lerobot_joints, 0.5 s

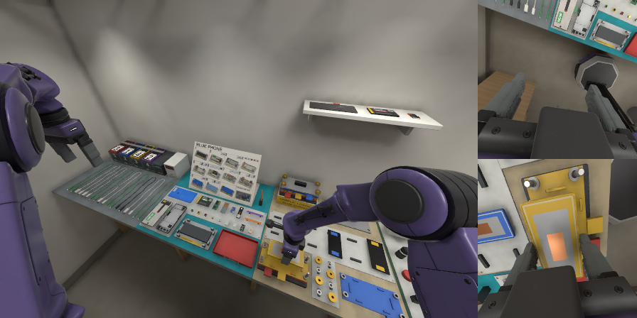R joints 125 -8 17 103 -19 -27 145, 453 -108 83, 1 0 -100, -99 15 -1, 66. L joints 154 6 -53 78 48 -98 -24, 416 569 468, 0 0 -100, 0 -100 0, 94. Torso joints 788. Base. Camera 135 18 764, 78 17 -60, 21 -98 0
{"right_j1.pos": 124.5, "right_j2.pos": -7.9, "right_j3.pos": 17.2, "right_j4.pos": 103.2, "right_j5.pos": -18.8, "right_j6.pos": -27.0, "right_j7.pos": 145.3, "right_grip.pos": 70, "left_j1.pos": 153.6, "left_j2.pos": 6.3, "left_j3.pos": -53.5, "left_j4.pos": 77.6, "left_j5.pos": 47.6, "left_j6.pos": -98.1, "left_j7.pos": -24.3, "left_grip.pos": 100, "t1.pos": 787.9, "forward.pos": 0.0, "left.pos": 0.0, "turn_left.pos": 0.0}

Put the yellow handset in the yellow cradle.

{"right_j1.pos": 118.4, "right_j2.pos": -11.5, "right_j3.pos": 14.7, "right_j4.pos": 101.1, "right_j5.pos": -19.6, "right_j6.pos": -21.3, "right_j7.pos": 144.8, "right_grip.pos": 80, "left_j1.pos": 153.7, "left_j2.pos": 6.3, "left_j3.pos": -53.5, "left_j4.pos": 77.7, "left_j5.pos": 47.5, "left_j6.pos": -98.1, "left_j7.pos": -24.4, "left_grip.pos": 100, "t1.pos": 787.9, "forward.pos": -0.1, "left.pos": 0.0, "turn_left.pos": 0.0}
